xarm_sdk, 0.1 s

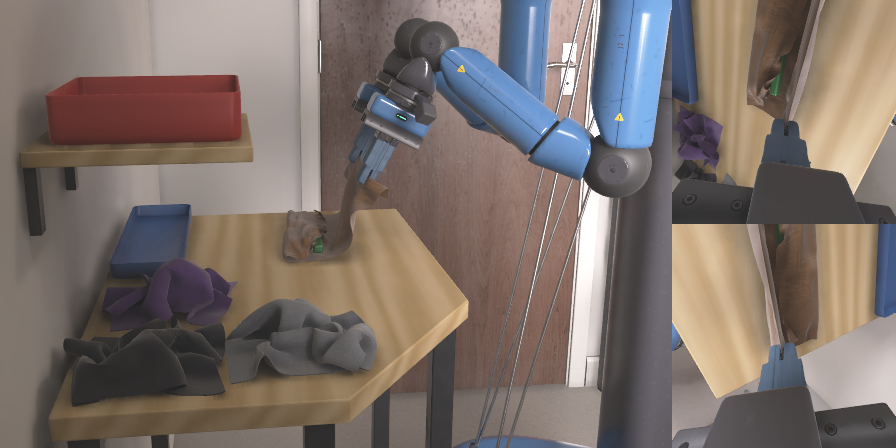R 407 -91 123, 45 -2 -89, 89 -3 45, 2. L 418 76 123, 46 -2 -89, -89 3 -46, 2. Base. Camera 638 1354 402, -13 -96 -27, -99 13 0
right.set_servo_cartesian([407.4, -90.6, 122.6, 153.1, -0.1, 87.9])
right.set_gripper_position(19)
left.set_servo_cartesian([418.2, 75.6, 122.7, -152.9, 0.0, -92.2])
left.set_gripper_position(19)
base.move(0.0, 0.0, 0.0)

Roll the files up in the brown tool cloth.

right.set_servo_cartesian([431.7, -92.7, 132.4, 154.1, -0.2, 87.4])
right.set_gripper_position(27)
left.set_servo_cartesian([443.5, 73.3, 132.6, -153.9, 0.0, -92.7])
left.set_gripper_position(27)
base.move(0.1, 0.0, 0.0)
